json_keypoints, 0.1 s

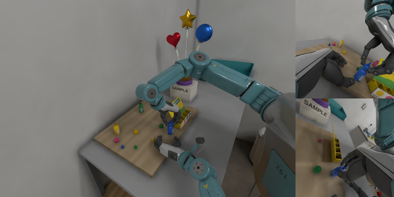R 469 -320 92, 0 -1 -100, -98 -21 0, 16, tips 16 31 124, 24 63 125, 6 61 125. L 489 -265 46, -13 -94 -33, -99 14 0, 52, tips 15 -14 124, 21 -80 125, 4 -81 125. Base. Camera 575 215 555, -2 -86 -51, -100 6 -7
{"right": {"points": [468.8, -318.7, 211.9, 486.6, -316.4, 91.9, 451.2, -323.9, 92.0], "thumb": [16.0, 31.0, 124.0], "index": [23.7, 63.1, 124.8], "middle": [5.9, 61.2, 125.2]}, "left": {"points": [504.9, -153.0, 85.4, 453.7, -260.3, 46.1, 524.9, -270.3, 46.3], "thumb": [15.4, -13.5, 124.5], "index": [21.0, -80.3, 125.3], "middle": [4.2, -80.6, 125.4]}, "base": [0.0, 0.0, 0.000]}

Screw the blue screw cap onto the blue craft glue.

{"right": {"points": [468.7, -318.8, 207.0, 479.2, -318.0, 87.0, 458.7, -322.4, 87.0], "thumb": [16.0, 38.8, 121.9], "index": [22.9, 60.2, 124.2], "middle": [5.8, 55.6, 122.8]}, "left": {"points": [505.2, -152.9, 85.2, 453.9, -260.3, 46.0, 525.3, -270.3, 46.1], "thumb": [15.4, -13.4, 124.5], "index": [21.0, -81.1, 125.4], "middle": [4.2, -80.4, 125.3]}}
